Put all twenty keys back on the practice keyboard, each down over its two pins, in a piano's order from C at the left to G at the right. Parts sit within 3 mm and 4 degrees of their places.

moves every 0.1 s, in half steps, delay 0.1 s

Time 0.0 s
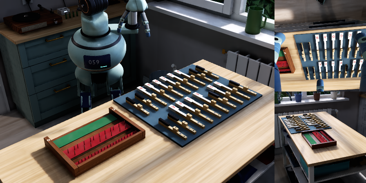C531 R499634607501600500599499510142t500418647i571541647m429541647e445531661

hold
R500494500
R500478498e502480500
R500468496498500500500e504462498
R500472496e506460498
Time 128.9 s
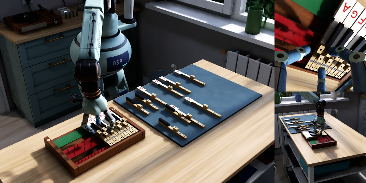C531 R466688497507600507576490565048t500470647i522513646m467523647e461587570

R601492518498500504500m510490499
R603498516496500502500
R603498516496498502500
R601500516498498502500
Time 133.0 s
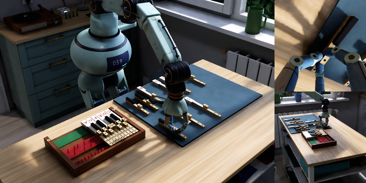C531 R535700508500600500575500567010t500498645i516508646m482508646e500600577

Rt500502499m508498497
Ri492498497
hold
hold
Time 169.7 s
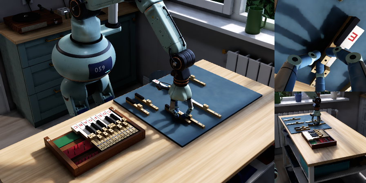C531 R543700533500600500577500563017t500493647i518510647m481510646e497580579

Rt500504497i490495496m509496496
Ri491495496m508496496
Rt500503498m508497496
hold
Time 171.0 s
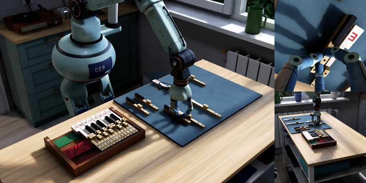C531 R543700533500600500577500563010t500497644i516507646m483507646e497580579

R485440491500502500500
R465428479
R440442465502500500500m508499497
R419466454504498500500
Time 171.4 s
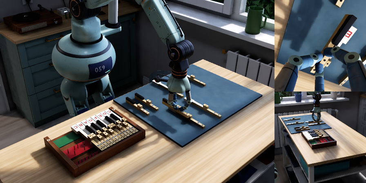C531 R538687530500600500578500563010t500497644i516507646m483507646e490570580

R410484445504498500500
R408494445504498500500
R408500445504498500500
R406500445504498500500
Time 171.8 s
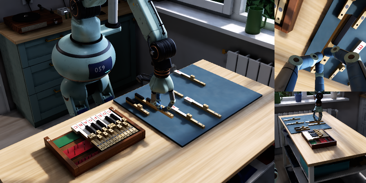C531 R518684519501600503577498564010t500497644i516507646m483508646e479568573

R406500445i491498496
R406500445502500498500
R406500445504500498500
R408500445504498500500i491499497
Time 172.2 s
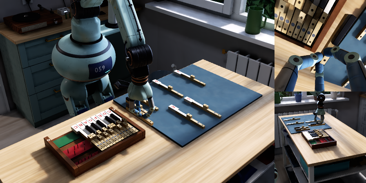C531 R500684508502600505576496564010t500497644i516507646m483508646e471569568

R408500443
R408500445502498500500
R408500445504498500500
R408502445504500500500
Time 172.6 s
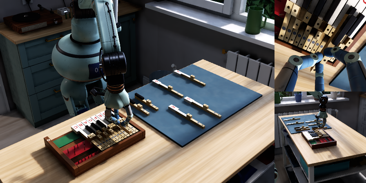C531 R477683495502600508575493566010t500497644i516507646m483508646e457575559

R410504447504500500500
R415508452
R440512465500498500500
R467514479
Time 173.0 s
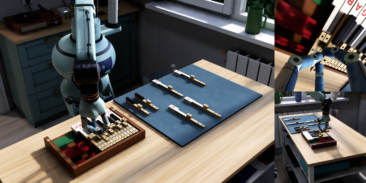C531 R458685484502599511575491566010t500497644i516507646m483508646e448584554

R487510491500500500500
R496506496
hold
R500500500t500501499
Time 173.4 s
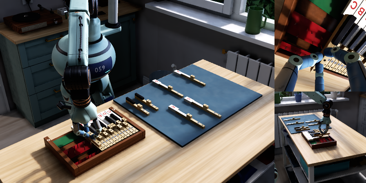C531 R455687482503599511575491566010t500497644i516507646m483508646e447586553

hold
hold
R498506502502504500500
R498512502504506502500
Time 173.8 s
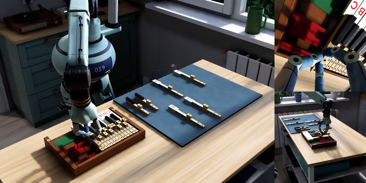C531 R455687482502599511575491566010t500497644i516507646m483508646e447586552

R498516502502506502500
R500514500500502500500
R500514500
R500512500
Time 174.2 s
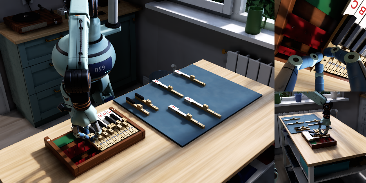C531 R455689482502599512577491563010t500497644i516507646m483508646e447588552

R500510500
R500508500
R500508500
R500506500
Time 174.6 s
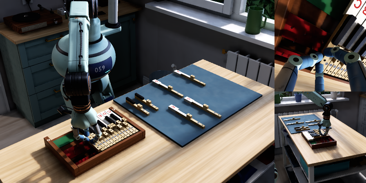C531 R455692482502599512577490563010t500497644i516507646m483508646e447590551

R500510500498500498500t500501500
R498514502494500496500
R498514504494500494500
R498508504494502496500
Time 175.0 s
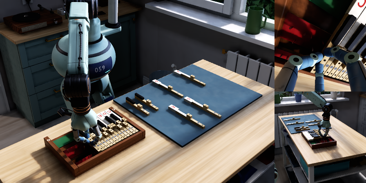C531 R454695482504599510577490564010t500497644i516507646m483508646e446589551

R500504502496502498500
hold
hold
hold
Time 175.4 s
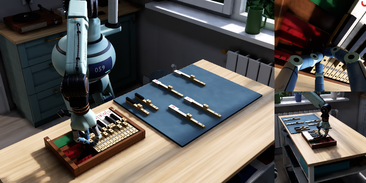C531 R455695483506600508577490563010t500497644i516507646m483508646e446588552

Ri495499498m504500499
Rt500500499i499500500m501500500
Rt500498500i502501500m498501500
Rt500495500i504502500m497502500
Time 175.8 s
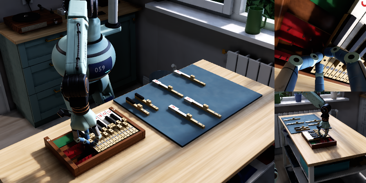C531 R455695483506600508577490563011t500497644i517507646m482508646e446588552

Rt500484502i508506500m492505500
Rt500483502i507506500m492506500
Rt500486502i506506501m497504501
Rt500488503i505507501m503500500
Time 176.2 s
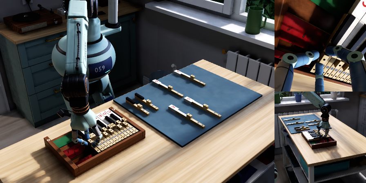C531 R455695483506600508577490563027t500487643i522509645m475513646e446588552

R498502500t500487504i505508502m506498501
R498500498t500486504i505509502m505498500
R498490498t500482505i507510502m501500500
R498478500t500482505i506511502
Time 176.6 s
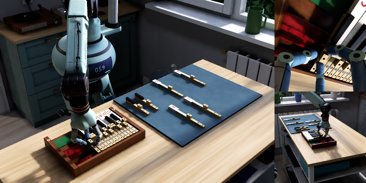C531 R455694483506600508577490563029t500483644i524511646m480512647e446587552

R509468515i505510501
R531458540t500502500
R549462564t500507499i496496500
R558478577498498502500t500507498i493492499
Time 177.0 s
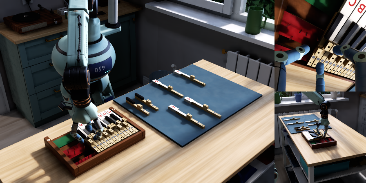C531 R457688486506600508577490563046t500467648i529521647m479512647e447580555

R562492581t500504499i493492500
R566496583
R564498583500500502500i497498500
R564500585
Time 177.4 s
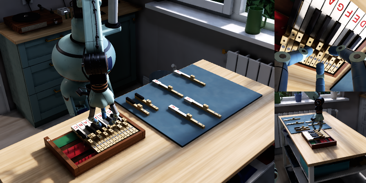C531 R472685506505600506577492564035t500475647i523513647m479512647e458564566

R564500585498498502500
R564500583
R562498581
R562500581500500500500
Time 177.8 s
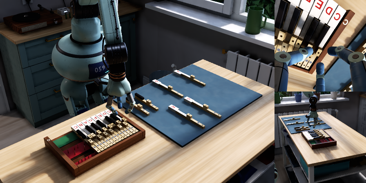C531 R485685522504600504576495565034t500475647i522513647m479512647e464558573

R564500583
R564500585500498502500
R564500583498498502500
R562498581
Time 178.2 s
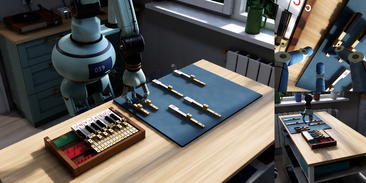C531 R501685542502600503576496565034t500475647i522513647m479512647e474552585

R562500581500498500500
R562500581
R564500583500500502500
R564500583498500502500
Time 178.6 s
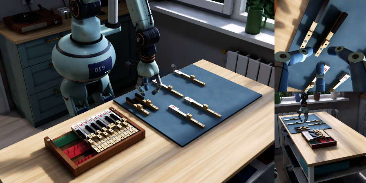C531 R513685558502600502575497566034t500475647i522513647m479512647e480550592

R564502583
R562504581498498500500
R562514579498498502500
R557526572
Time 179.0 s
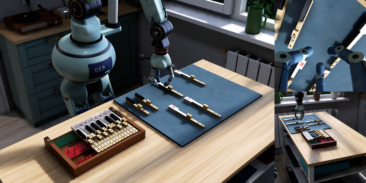C531 R528686578500600499575500566034t500475647i522513647m479512647e491550603

R544534555
R524536532
R507526513
R500512502
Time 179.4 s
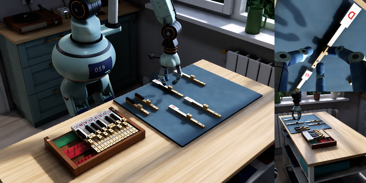C531 R536692588499600499575501566034t500475647i522513647m479512647e497555606

hold
hold
hold
R500504500
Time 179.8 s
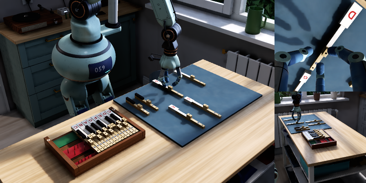C531 R536694588500600500575500566034t500475647i522513647m479512647e498556606

R500510500
R500516502
R500520504t500506500i495497500m504497500
R502522502500500498500
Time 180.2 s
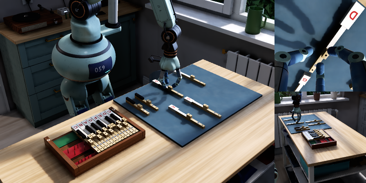C531 R536696589500600500575500566034t500475647i522513647m479512647e499557605

R500520500t500506500i495497500m504498500
R498516500t500506500i495497500m505498500
R500508500t500506500i499499500m501500500
Rt500506499
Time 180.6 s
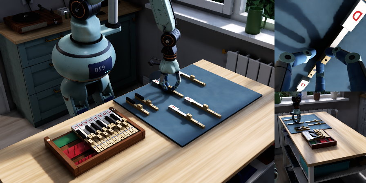C531 R536700589500600500575500566021t500484647i517509648m482510647e501560604

Rt500506499
Rt500505500
Rt500504500i499500499
Rt500504500
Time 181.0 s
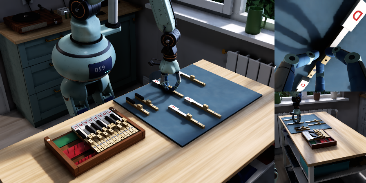C531 R536700589500600500575500566018t500490647i518509647m482510647e501560604

Rt500505500
hold
Rt500501499i496498498m504498498
Rt500503497i492496496m509496496
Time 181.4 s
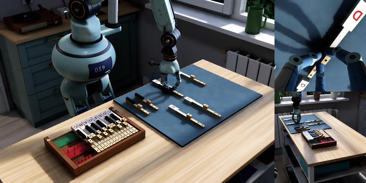C531 R536700589500600500575500566015t500495646i518509647m482510647e501560604

Rt500503497i491495496m510495496
hold
Rm508497497
hold
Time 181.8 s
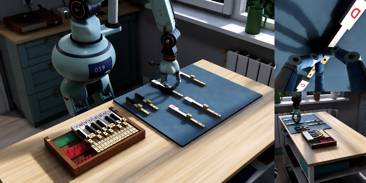C531 R536700589500600500575500566010t500497644i517506646m483506646e501560604

Ri491499497
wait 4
R500496500
R500482500
R498464498
R489442487
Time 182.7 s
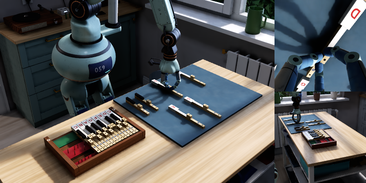C531 R536698589500600500575500566010t500497644i517506646m483506646e499557605

R476428470
R456440447502500500500
R439466429504500500500
R434484419
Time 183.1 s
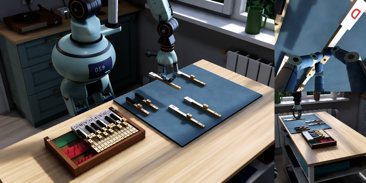C531 R529685580501600501575499566010t500497644i517506646m483506646e488548602

R432494417502500500500
R432500419
R432500417502500500500
R430500417504500500500
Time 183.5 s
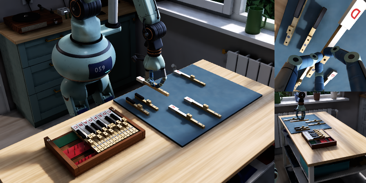C531 R514684562501600503575497566010t500497644i517506646m483506646e479548593

R430500417
R432500417502502502500
R434500419
R432502419502500500500
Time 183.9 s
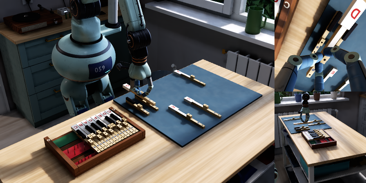C531 R501683546501600505575495566010t500497644i517506646m483506646e473550586

R430500417
R430500417502500500500
R432500417
R430502417
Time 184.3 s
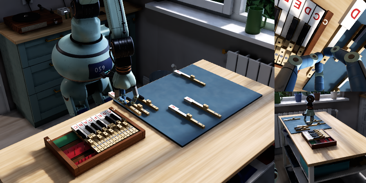C531 R485683528502600507575494566010t500497644i517506646m483506646e465555576

R430500417502500500500
R432500419
R432500417502502500500
R432502417502502500500
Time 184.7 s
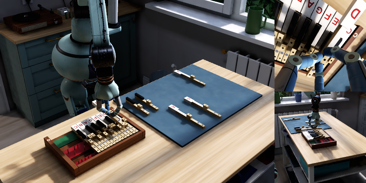C531 R468684508502600509575492566010t500497644i517506646m483506646e454565565

R432502417502500500500
R434504419
R437508427500500500500
R454514446
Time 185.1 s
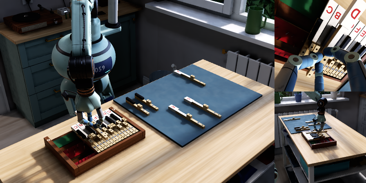C531 R454684490503599511575491565010t500497644i517506646m483506646e446578556

R476516470500500500500
R491510487
R496504496
hold
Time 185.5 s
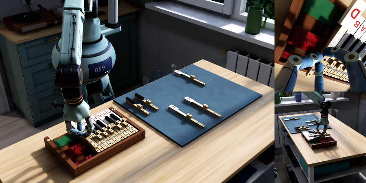C531 R448687484503599512575490565010t500497644i517506646m483506646e444583553

R500500500
hold
hold
R500504498
R500510498500502498500
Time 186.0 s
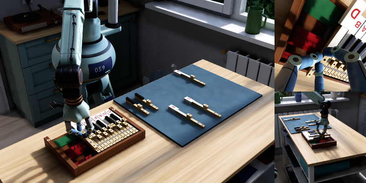C531 R448687484503599511575490565010t500497644i517506646m483506646e443583553

R500514500
R500514500
R500514500
R500512500
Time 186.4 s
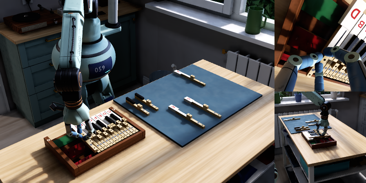C531 R448690484504599511576490565010t500497644i517506646m483506646e443585553

R500510502
R500508502
R500508500500498500500
R500508498500496498500
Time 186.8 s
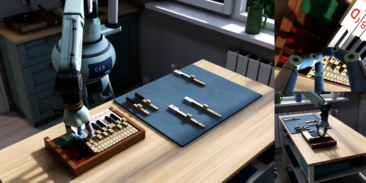C531 R448692484504599512575490565010t500497644i517506646m483506646e443587552

R498510500496496496500
R498514502494500496500
R498512504494502496500
R498508504494504496500
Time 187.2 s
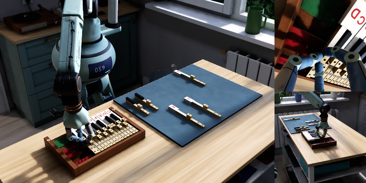C531 R448695484506599509574489566010t500497644i517506646m483506646e442586552

R500504502
hold
hold
hold
Ri496499499m504499499
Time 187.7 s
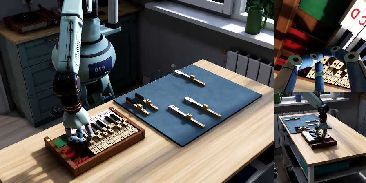C531 R448695485508599507575490565010t500497644i517506646m483506646e442585552

Ri499500500m501500500
Rt500498500i502501500m498501500
Rt500495501i503502500m496502500
Rt500484502i507506500m493506500
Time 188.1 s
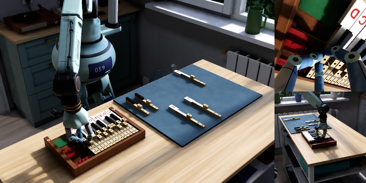C531 R448695485508599507575490565012t500496644i518506646m482507646e442585552

Rt500484502i507507500m493506500
Rt500487501i502504500m496505500
Rt500488503i498501501m498505501
Rt500488504i497501501m498505501
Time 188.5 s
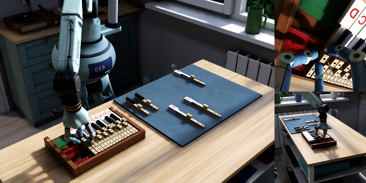C531 R448695485508599507575490565028t500485643i523511646m477510646e442585553

R498498498t500487504i496501500m498506501
R498490498t500483504i499503500m496508501
R498476498t500482504i501502500m496508501
R513464515t500490503i501501500m497507501
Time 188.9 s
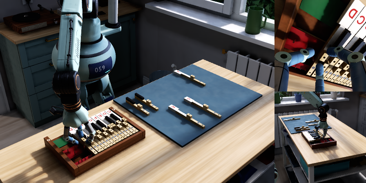C531 R448692484508599507575490565040t500470647i521513647m474516646e442583553

R539458545t500503500i501500500m500501501
R561466571498500502500t500507499m504496500
R570480581m505494500
R572492584498498504500t500503499
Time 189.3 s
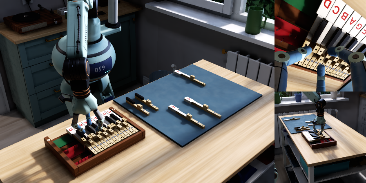C531 R457686495507600505575491565039t500473647i521513647m475516647e446572559

R572498584
R572500586498500502500
R572500586498500502500
R574498586500498502500
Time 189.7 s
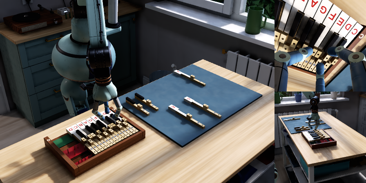C531 R475685516505600503575495566034t500475646i521513647m478513647e458559571

R574498586500498502500
R572500584500500502500
R572500584498500502500
R572500584498498504500
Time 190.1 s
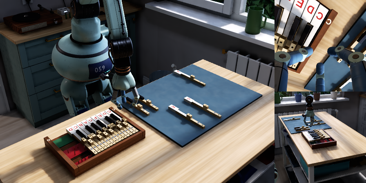C531 R491685534503600501575497566034t500475646i521513647m478513647e468553580

R572502586498498504500
R570512583
R568524579500500502500
R552532560
